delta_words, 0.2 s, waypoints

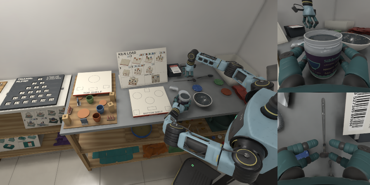R 440 860 1048, 0 100 0, -11 0 99, 22, tips 19 -19 109, 19 19 109, -19 19 109, -19 -19 109. L 359 867 767, 58 9 81, 81 0 -58, 77, tips 19 45 131, 19 -48 131, -19 -48 131, -19 45 132. Base. Camera 918, 1 72 70, 100 -2 0

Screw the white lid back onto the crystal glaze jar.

R right 0 tipaway 0 open 1t500500500i500501500m500501500r500499500 L right 0 tipaway 0 close 15t500472496i500542492m500542492r500460492 B500500500
